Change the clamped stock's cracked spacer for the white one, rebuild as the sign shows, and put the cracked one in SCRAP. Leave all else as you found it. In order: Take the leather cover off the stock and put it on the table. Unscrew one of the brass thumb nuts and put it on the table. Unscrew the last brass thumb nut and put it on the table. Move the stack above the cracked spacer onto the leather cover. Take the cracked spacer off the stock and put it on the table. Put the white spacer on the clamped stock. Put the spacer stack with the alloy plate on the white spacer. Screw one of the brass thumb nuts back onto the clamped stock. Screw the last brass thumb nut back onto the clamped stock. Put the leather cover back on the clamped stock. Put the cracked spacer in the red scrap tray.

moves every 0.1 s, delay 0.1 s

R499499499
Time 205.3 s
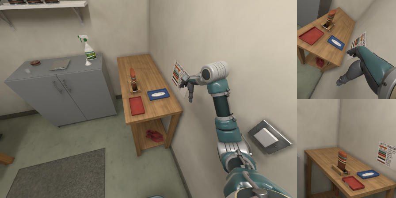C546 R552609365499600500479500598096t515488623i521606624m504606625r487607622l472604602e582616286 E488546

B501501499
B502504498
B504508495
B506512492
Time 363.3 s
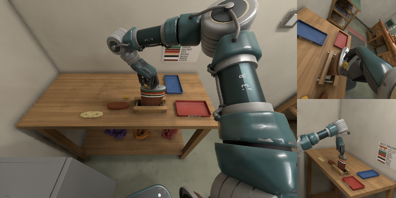C548 R503594354500600500600500497033t515523624i524571625m506571625r490541566l479539559e550523319 E482548

R501500499501444500500
R501500499501445500500
R501501498501445500500
R502501499501445499500
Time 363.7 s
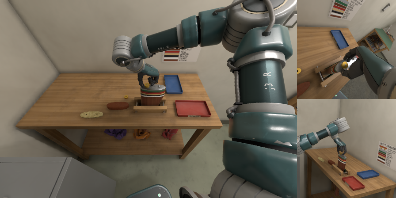C548 R503594354500600500570500571033t515523624i524571625m506571625r490541566l479539559e563520316 E482548

R502500499501445499500
R502500499501446500500
R502500499502447500500
R503500499502451500500
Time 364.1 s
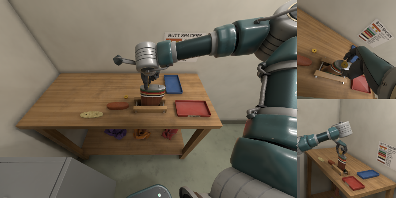C548 R502595354500600499507501600033t515523624i524571625m506571625r490541566l479539559e579523311 E482548

R503501500501456500500
R502501500500462500500e517513493
R502501501500467500500
R502500501501470501500t500505500i500495500m500495500
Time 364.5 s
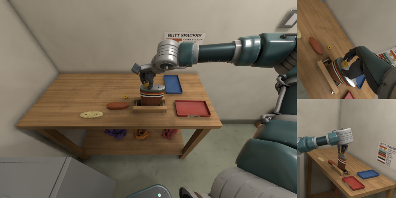C548 R502595354501600500447501585033t515523624i524571625m506571625r490541566l479539559e593531305 E482548

R503501500501473501500
R503501500501480500500t500505500i500495500m500495500
Rt500504500i500495500m500495500
R501500499500498500500t500501500i500499500m500499500
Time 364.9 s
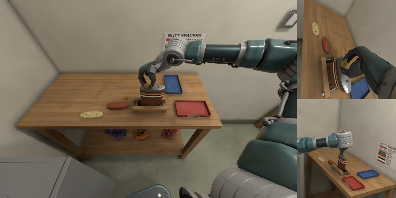C548 R502595354500600501422499562023t515528624i524566626m506565625r490541566l479539559e598535303 E482548

Rt500505499i499497499m500499499r500500499l500500499
Rt501510497i499495498m500497498r500500497l500500497
Rt501512496i499494498m500495498l501500497
Ri499494498r500500497
Rt501511497i499491498m500496499r500500497l501501498
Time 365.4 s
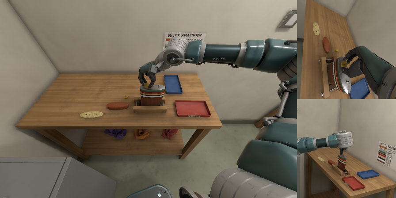C548 R502595354500600500422500562018t515531624i524566625m506562624r490540564l479539557e598535303 E482548

R501501498l500500498
Rr500500497l500500498
Rt501509498i499493498m500498499r500500497l500500498
Rt501511497i499492498m500497499l500501498
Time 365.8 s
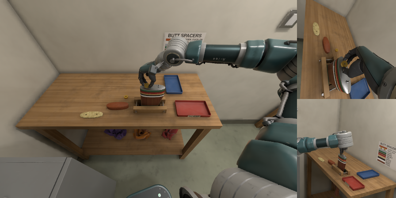C548 R502595354500600500422500562017t515531624i524565625m506561624r490540561l479539555e598535303 E482548

R502501498500501500500r500501497l500501498
R501501498499510500500m500496499l500501498
R500501498499520500500t502511497e487488507
R500501498499526500500t503511497r499501499l500501499
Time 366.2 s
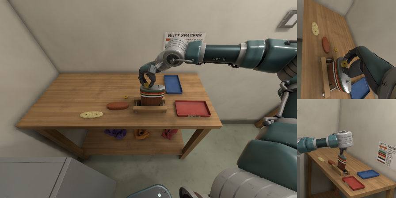C548 R502595354500600500425500567017t514532624i524565625m506562624r491541557l479541552e597535303 E482548

R501501498499530501500
R500501498499535501500
R500501498499540500500t505511497m500495498r500502499e465482518
R500502499499546500500
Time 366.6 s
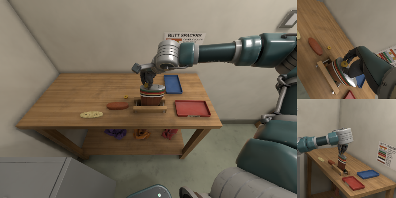C548 R502595354500600499468500595016t513532624i524564625m506562624r490542556l478542551e589528307 E482548

R500502499499551500500e448481522
R500502499499554501500
R500502500499555500500
R500501500499556500500t506512497e441495518
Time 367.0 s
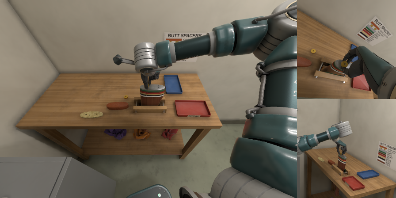C548 R502595354499600500531501595016t513531624i524564625m506561624r490543556l478542551e575522313 E482548

R500501500499557500500
R501501500499557500500
R501501501499556501500e458511512
R502501501499557501500
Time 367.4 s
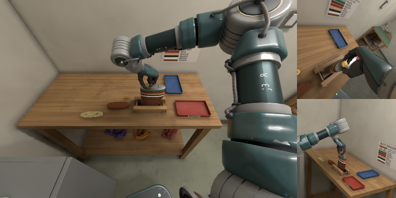C548 R502594354500600500594500533017t514530624i524563625m506561624r490543556l478542551e553522319 E482548

R502501501499557501500
R502501501499557500500
R503501501500557500500t507513496e482516507
R503501501500557501500
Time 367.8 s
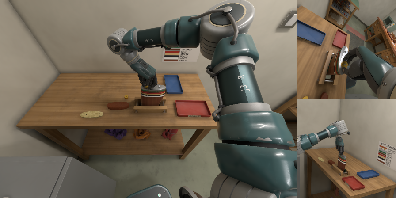C548 R502594354500600500593500463017t514530624i524563625m506561624r490543556l478542551e548527322 E482548

R504501501500557501500
R505501501499557501500
R505501501499557501500e514509502
R505501501499557501500e521505499
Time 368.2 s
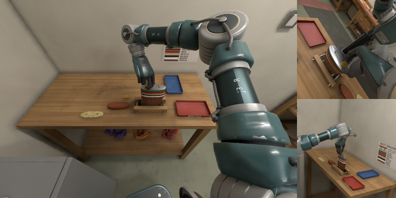C548 R502594354500600500537500407017t514530624i524564625m506561624r490543556l478542551e551531323 E482548

R505501500500557501500e530502495
R505501500500557501500e535500492
R505501500500557501500
R505501500499556501500e541503485
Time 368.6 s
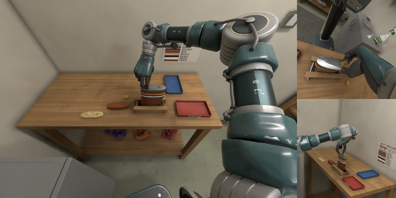C548 R502594354500600500457500410017t514531624i524564625m506561624r490543556l478542551e566531319 E482548

R505501499500555502500e541504483
R505501499500552502500e536505483
R505501498500548502500e529504484
R504501498500542501500e520504488
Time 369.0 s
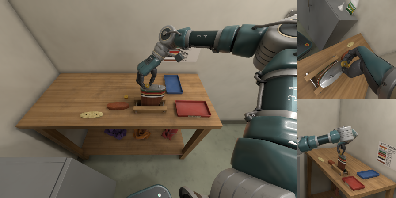C548 R502595354500600500403500475017t516532623i524565626m506562624r490543556l478542551e589531308 E482548

R503501498500537501500t505510497i498491497m500494497e511498491
R502501498500532502500
R502500497500527502500t503507498i499493498m500496498
R502500498500517501500t500503500i500498500m500499500
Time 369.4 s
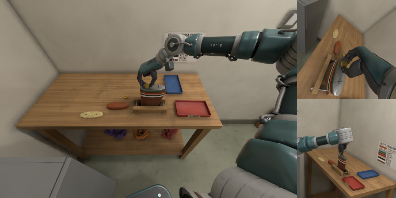C548 R502595354500600500404499527017t517532623i524565625m506561624r490543556l478542551e594527303 E482548

Rt499500500i501501501m500501501
R501500498t500499500i500502500m500502500
R501500498500498499500t501499500i500502500m500502500
R501499499500489499500t501498500i500502500m500503500
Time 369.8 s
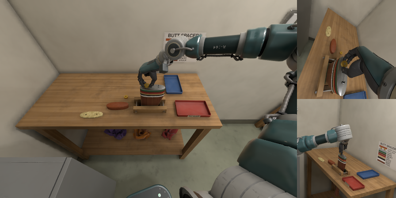C548 R502595354500600500407500536020t516530624i524567626m506563625r490543556l478542551e593526302 E482548

R502500500500478500500t500495500i500504500m500506500r500499501l500499501
R503501500500471500500t499494500m500506500r500499502l501498503
R502501500500467499500i500502499r500498506l500498505
R501500499501461499500m500502501r500499504
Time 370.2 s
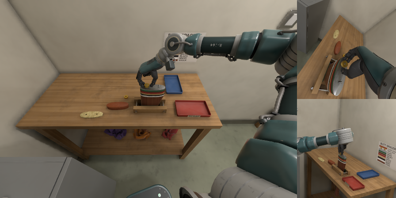C548 R502595354500600500400500509029t516526624i524571626m506569625r490542557l478541552e593532306 E482548

R501500499501455499500r500498506
R501500499500450499500r500499505l501500502
R501501499500447499500
R501501498500445499500l501500502e444504525
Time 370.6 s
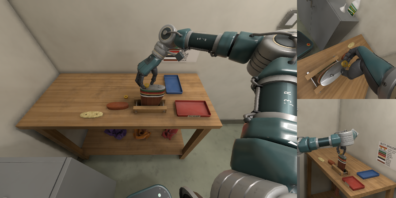C548 R502594354500600500415500448033t515524624i524571625m506571625r490540564l478539556e582537315 E482548

R501501498501444499500r500500501l500500502
R501500498501444499500
R502500499501444499500
R502501499501444498500l500500501e448492507
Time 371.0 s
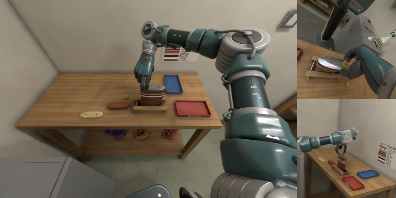C548 R502594354499600500490500401033t515523624i524571625m506571625r490540566l479539559e559539323 E482548

R502501499502444498500e453480501
R502499499502444498500e461478497
R502499498502444499500e470479495
R502500499502444499500
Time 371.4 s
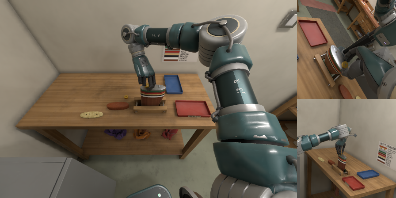C548 R502594354499600500566500425033t515523624i524571625m506571625r490540566l478539560e548529322 E482548

R503501499501444499500
R502501499501444499500e499489496
R501501499501444500500
R501500499501444499500
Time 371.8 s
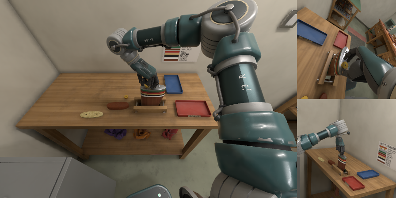C548 R502594354500600500600500497033t515523624i524571625m506571625r490540566l478539560e551522319 E482548

R502501499501445499500
R501501499501445500500
R501500499501445500500
R502500499501445500500
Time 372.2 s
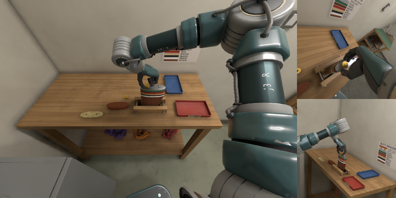C548 R502595354500600500570500571033t515523624i524571625m506571625r490540566l478539560e566521315 E482548

R502500499502445500500
R502500499502446500500
R502500499501449499500
R503501499501454499500e531516488
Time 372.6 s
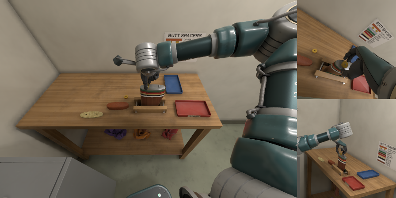C548 R502595354500600500498500600033t515523624i524571625m506571625r490540566l478539560e586527309 E482548

R502501500501459500500
R502501501501464501500
R503501501501468501500t500501501i499498501m500497500
R503501500501472500500t500503501i499496501m500495500
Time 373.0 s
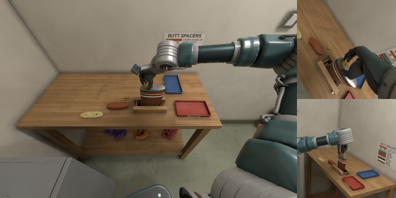C548 R502596354500600500442500582033t515523624i524571625m506571626r490540566l478539560e596534304 E482548

R502500500501476500500t500504500i500496500m500495500
R501500500500486500500t499506500i500493500m500494500
R502501499500495500500t500502499i500498499m500499499
Rt500506499i499496499m500497499r500500499l500500499
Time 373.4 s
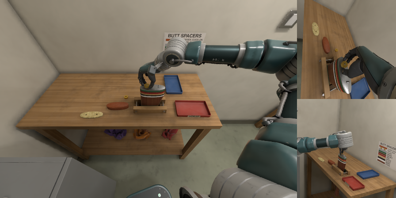C548 R502596354500600500422500563024t515527624i524566626m506565626r490540566l478539560e598536303 E482548

Rt501511497i499495498m500496498r500500497l501500497
R501500499500502500500t501514496i499493498m500494498
R501500499499510500500r500500497e490493506
R501500499499520501500i499493498r500500497l501500498
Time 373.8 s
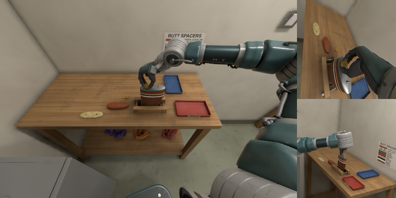C548 R502596354500600500423500564018t515531624i523564625m506563625r490540563l479539557e597535303 E482548

R500500498500527501500t501507498i500495499m500497499l501500498
R500501498500530500500t502508498r500500497l500500498e480486511
R500501499499534500500t502510498i499494499m499496499r500500497l500500498
R500501499499540501500t503512497m499495498l500500498
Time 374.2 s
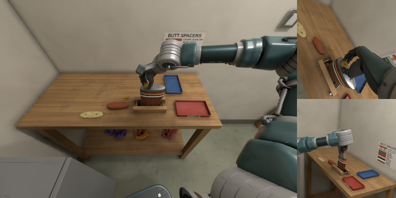C548 R502595354500600500455500589019t514530624i524564625m507563625r490540560l479539555e592530306 E482548

R500501499499546501500t503513496r500501497l500501498e457483521
R500501499499550500500l500501498
R500501499498553500500t504513496e442482521
R501501500498555500500r499501499l500501499
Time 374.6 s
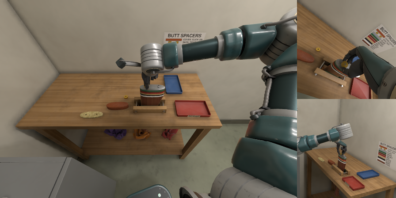C548 R502595354500600500512500599018t514530624i523563625m506562624r491541557l479540552e580525311 E482548

R501501500499556500500
R501501500499556500500
R502501500499557500500r500502499l500501499e452506513
R502501500498557501500
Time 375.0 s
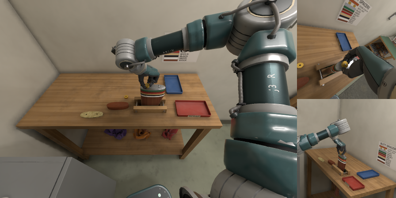C548 R502595354500600500580500560018t514530624i523563625m506562624r490541557l478541551e561522318 E482548

R502501500498556501500e461508508
R502501500499556501500e465506506
R502500500499557500500
R503500500499557501500
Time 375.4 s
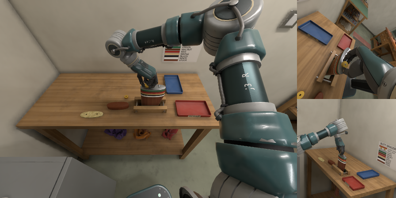C548 R502594354500600501596500473018t514530624i523563625m506563624r490543556l478542550e547524321 E482548

R503500500499556501500e491517506
R504500499499556501500
R503500499499557502500
R504501500499557502500
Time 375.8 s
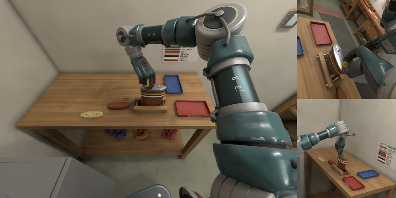C548 R502594354501600501546500411018t514530624i523563625m506563624r490543556l478542550e550529322 E482548

R504500500499557502500
R503500499499557502500
R503501499499556502500
R504501500500556502500
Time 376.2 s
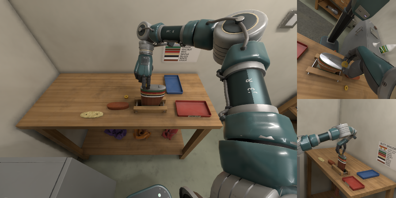C548 R502594354501600500475501403018t514530624i523563625m506563624r490543556l478542550e561530320 E482548

R504501500500556502500e543505486
R503501499500555502500t505512497i499493498m500494498e541506484
R503501500500552502500e535505483
R503501499500548502500e528502484
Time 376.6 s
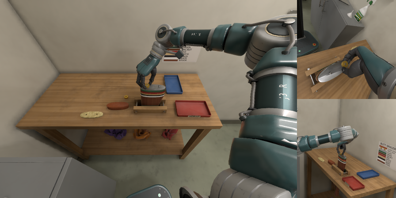C548 R502595354501600500413501451018t514531624i524564625m506564625r490543556l478542550e581531313 E482548

R503501499500542502500e522504487
R502500499500536502500e513500491
R502500499500532502500t502511497i499491497
R501500498500527501500t501508498i499493498m500496499
